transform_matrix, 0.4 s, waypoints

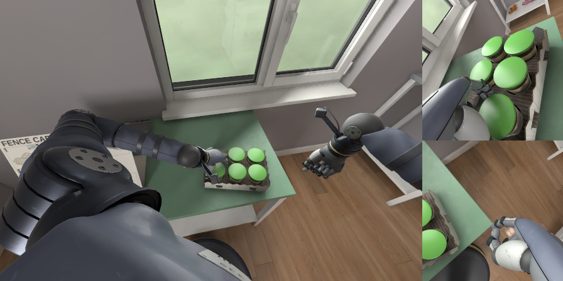R 501 -61 937, -55 32 -77, 66 -39 -64, 0, tips 33 78 95, 29 109 121, 5 40 64, -10 37 59, -22 38 54. L 389 217 825, 0 0 -100, -97 24 0, 85, tips 15 3 124, 24 -96 125, 6 -96 125, -10 -41 65, -21 -39 59. Head 36 52. Camera 112 44 1437, 50 36 -78, 58 -81 0
right matrix: 0.508 0.659 -0.555 0.501 0.862 -0.391 0.324 -0.061 -0.003 -0.643 -0.766 0.937; gripper: 0.000; thumb: 0.033 0.078 0.095; index: 0.029 0.109 0.121; middle: 0.005 0.040 0.064; ring: -0.010 0.037 0.059; little: -0.022 0.038 0.054
left matrix: -0.237 -0.972 0.001 0.389 -0.972 0.237 0.001 0.217 -0.001 -0.001 -1.000 0.825; gripper: 0.085; thumb: 0.015 0.003 0.124; index: 0.024 -0.096 0.125; middle: 0.006 -0.096 0.125; ring: -0.010 -0.041 0.065; little: -0.021 -0.039 0.059
head: 0.621 0.902

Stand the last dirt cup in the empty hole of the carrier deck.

right matrix: 0.508 0.659 -0.554 0.501 0.861 -0.391 0.325 -0.061 -0.003 -0.642 -0.766 0.937; index: 0.029 0.109 0.122; little: -0.022 0.037 0.055
left matrix: -0.238 -0.971 0.002 0.388 -0.971 0.238 0.001 0.217 -0.001 -0.002 -1.000 0.845; index: 0.024 -0.097 0.125; middle: 0.006 -0.097 0.125; ring: -0.010 -0.040 0.066; little: -0.021 -0.039 0.060
head: 0.619 0.902
